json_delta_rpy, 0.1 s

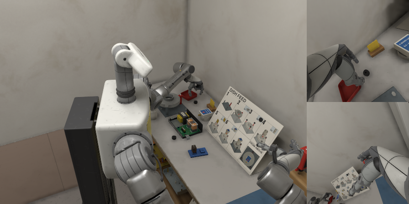R 578 -105 436, -7 97 -24, 99 4 -12, 104, tips 9 -10 133, 25 112 135, 7 113 135, -11 113 131. L 441 813 79, 0 -1 -100, -96 -26 0, 35, tips 13 -14 134, 16 -84 135, 6 -47 80, -11 -43 71. Base. Camera 145 -897 1165, 0 83 -55, 100 -3 -4

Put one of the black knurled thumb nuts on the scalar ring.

{"left": {"position": {"x": 0.6, "y": -0.1, "z": -6.2}, "grip": 0.26, "index": {"index_x": 0.5, "index_y": 3.8, "index_z": -0.5}}}
